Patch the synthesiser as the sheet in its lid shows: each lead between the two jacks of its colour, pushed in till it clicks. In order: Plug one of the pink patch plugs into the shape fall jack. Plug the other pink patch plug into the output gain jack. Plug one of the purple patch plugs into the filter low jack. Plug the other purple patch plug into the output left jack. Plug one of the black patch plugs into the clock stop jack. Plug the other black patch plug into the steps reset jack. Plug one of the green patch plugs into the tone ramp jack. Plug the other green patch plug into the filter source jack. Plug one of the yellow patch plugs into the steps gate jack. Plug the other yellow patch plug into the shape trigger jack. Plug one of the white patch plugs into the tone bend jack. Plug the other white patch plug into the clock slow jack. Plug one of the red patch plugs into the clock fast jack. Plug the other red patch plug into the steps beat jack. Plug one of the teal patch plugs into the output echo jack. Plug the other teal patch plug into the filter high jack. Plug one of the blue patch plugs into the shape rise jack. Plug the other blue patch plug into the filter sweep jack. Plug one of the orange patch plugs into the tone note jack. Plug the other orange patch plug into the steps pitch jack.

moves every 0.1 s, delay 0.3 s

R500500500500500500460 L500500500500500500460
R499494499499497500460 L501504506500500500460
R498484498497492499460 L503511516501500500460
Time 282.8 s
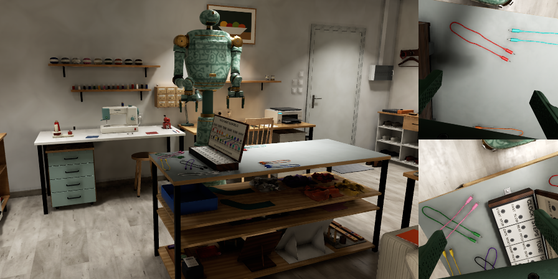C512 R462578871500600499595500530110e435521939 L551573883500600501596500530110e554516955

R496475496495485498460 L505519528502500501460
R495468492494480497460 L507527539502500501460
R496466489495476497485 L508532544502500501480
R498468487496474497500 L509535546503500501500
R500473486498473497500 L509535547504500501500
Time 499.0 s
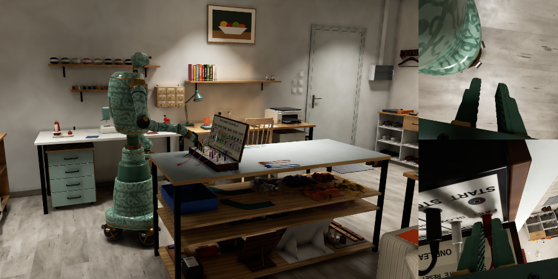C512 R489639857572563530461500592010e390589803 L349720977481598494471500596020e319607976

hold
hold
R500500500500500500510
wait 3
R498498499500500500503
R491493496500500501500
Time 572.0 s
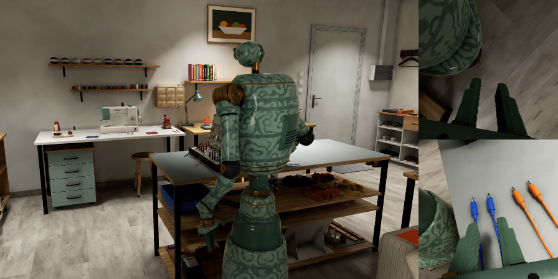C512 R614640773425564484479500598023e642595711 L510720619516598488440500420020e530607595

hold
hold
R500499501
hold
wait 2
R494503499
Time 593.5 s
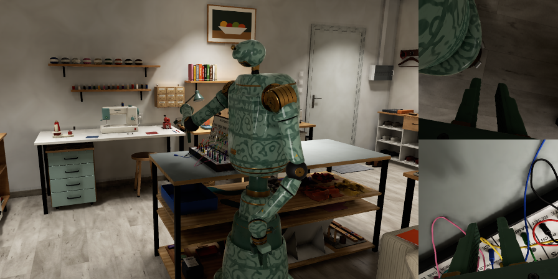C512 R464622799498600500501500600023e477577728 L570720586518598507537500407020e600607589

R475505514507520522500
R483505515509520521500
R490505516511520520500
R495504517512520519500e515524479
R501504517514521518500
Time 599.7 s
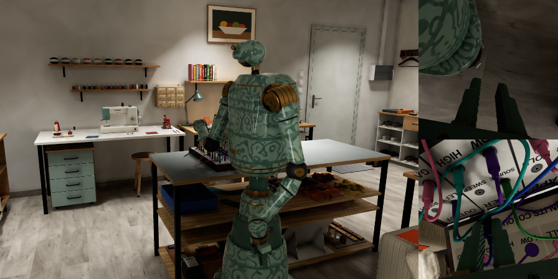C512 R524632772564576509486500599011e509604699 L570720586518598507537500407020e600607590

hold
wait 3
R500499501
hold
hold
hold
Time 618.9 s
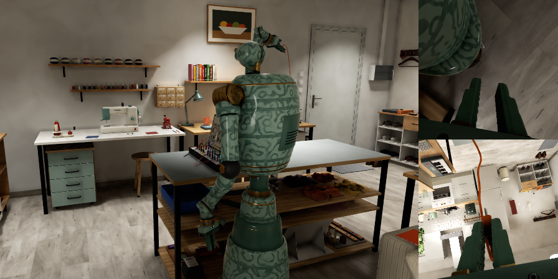C512 R624469805578546543452500588010e568515780 L511720620515598488439500421020e529607595

R500501500
hold
hold
hold
hold
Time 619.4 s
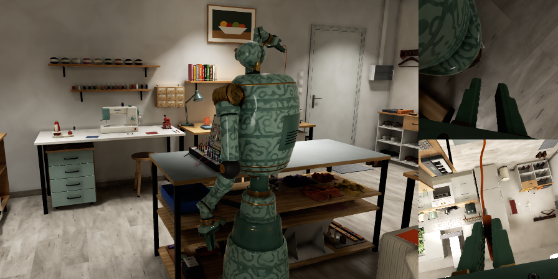C512 R624470805578546543452500588010e568516780 L511720620515598488439500421020e529607595

hold
hold
hold
B500500504
B501501512
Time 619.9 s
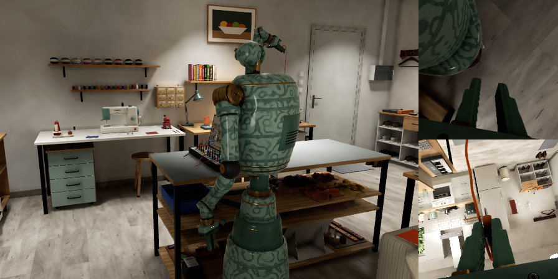C512 R624470805578546543452500588010e568516780 L511720620515598488439500421020e529607595

B502501521
R498499499 B503501530
B503502539
B504502547
B505502554
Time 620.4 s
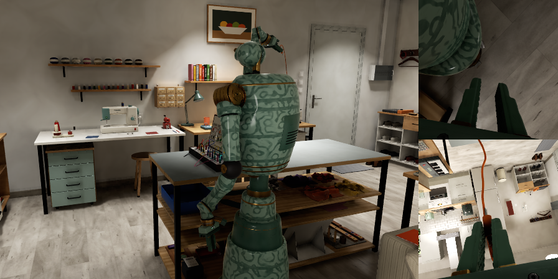C512 R616469807576546547448500585010e560516780 L512720617516598489442500418020e532607593

B505503561
B505504566
B506504571
B507504575
R500500500 B507504578
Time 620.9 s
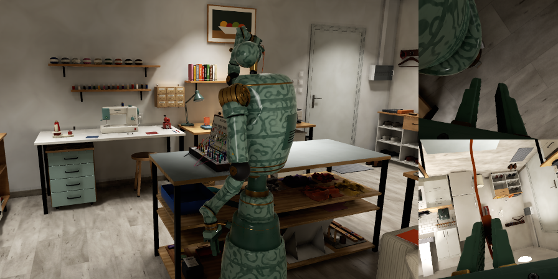C512 R582470814565546561432500573010e530516775 L518720607518598492460500408020e544607586

B506504580
B506504581
B507504580
B507504579
B506504576
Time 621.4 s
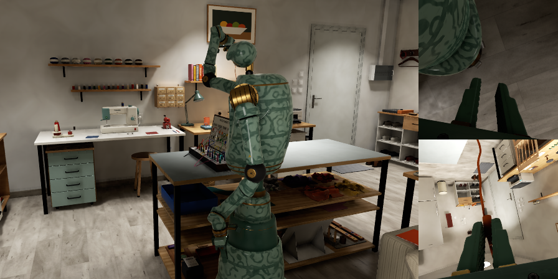C512 R531470810544546577413500550010e493516758 L530720594520598498488500401020e561607582

B506503573
B506503568
B505503563
B505503557
B504502549
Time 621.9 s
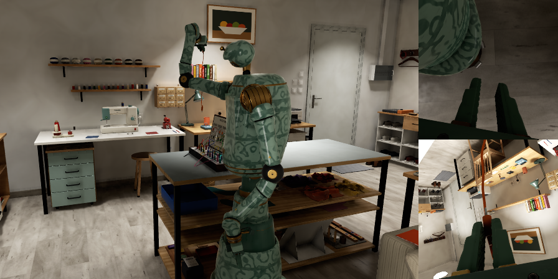C512 R484469792520546587403500523010e463516732 L546720585519598503518500402020e578607582

B503502541
B503502534
B503501525
B501501516
hold
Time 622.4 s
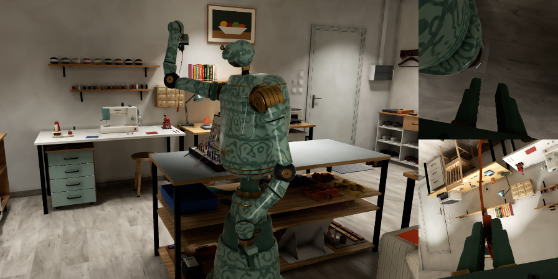C512 R457470774503546589400500504010e448516712 L557720582518598507536500407020e589607585

hold
hold
hold
hold
hold
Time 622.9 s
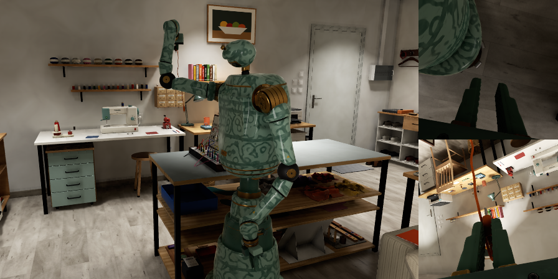C512 R452469769500546589400500500010e447516708 L560720581518598508540500408020e591607586

hold
hold
hold
hold
hold
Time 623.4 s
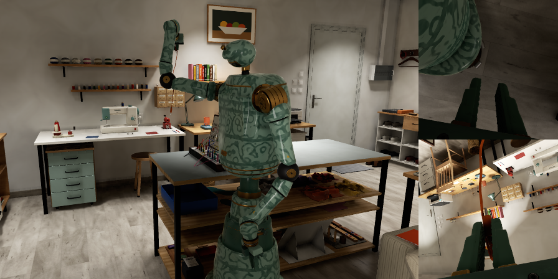C512 R452470769500546589400500500010e447516708 L560720581518598508540500408020e591607586

hold
hold
hold
hold
R504508503498501500500
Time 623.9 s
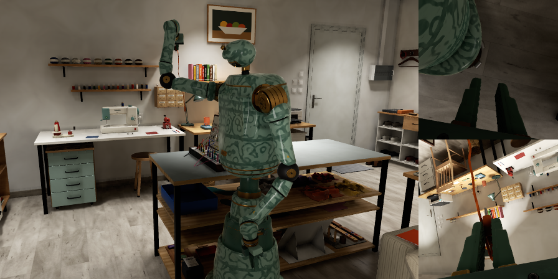C512 R452470769500546589400500500010e447516708 L560720581518598508540500408020e591607586

R507520506497503500500
R508537505496510500500
R508551501496518500500
R509559495497521501500
R510561489497520501500e502554495
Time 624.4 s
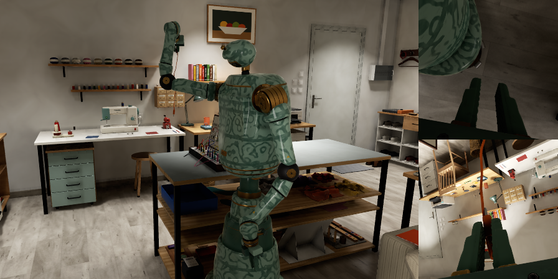C512 R454476771503548588400500503010e446523709 L560720581518598508540500408020e591607586

R512560484498517500500e507554491
R514558481498513500500e511554485
R514557479499509500500e515552480
R514556477499507500500e520552476
R514555475500505500500e526551472
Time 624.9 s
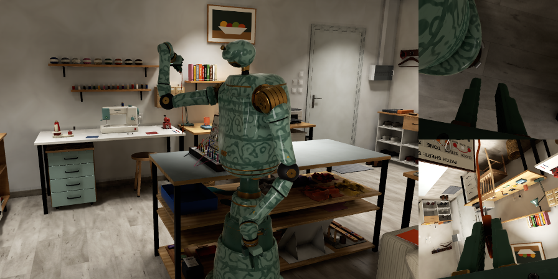C512 R459508766532551580407500537010e448554706 L560720581518598508540500408020e590607586

R514555474501505500500e532549469
R512555474501505499500e538546466
R511554473501504499500e544541463
R510554473502503499500e549536461
R510555477502504498500
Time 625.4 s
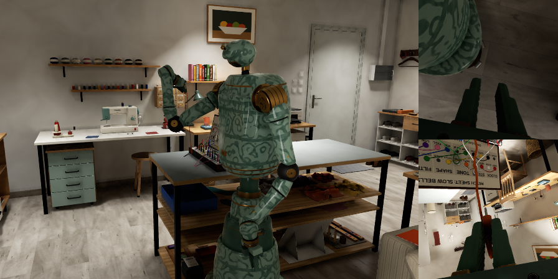C512 R467540753541550576412499548010e465582691 L560720581518598508540500408020e591607586

R514555493500508499500
R517554512498511501500
R519549528497513503500e513508504
R520543538496514504500e500506517
R520538544495515505500e491503525
